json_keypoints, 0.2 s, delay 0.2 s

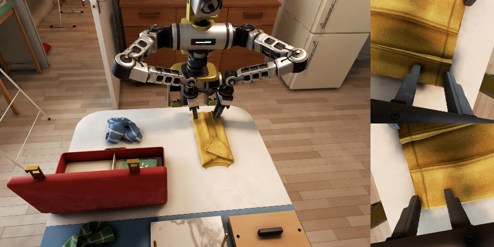R 284 -45 23, -1 20 -98, 100 0 -1, 36. L 283 69 23, 0 -19 -98, -100 0 0, 36. Base. Camera 1215 -224 841, -72 10 -68, 11 99 3
{"right": {"points": [284.4, -68.8, 140.2, 255.5, -45.4, 22.7, 311.7, -45.3, 22.3]}, "left": {"points": [283.5, 91.6, 140.4, 255.1, 68.5, 22.7, 311.1, 68.5, 22.5]}, "base": [0.0, 0.0, 0.000]}

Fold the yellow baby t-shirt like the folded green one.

{"right": {"points": [283.8, -68.3, 139.1, 255.3, -45.4, 21.4, 311.5, -45.3, 21.2]}, "left": {"points": [283.5, 91.2, 138.9, 255.1, 68.1, 21.2, 311.1, 68.1, 21.1]}, "base": [-0.1, 0.0, 0.000]}
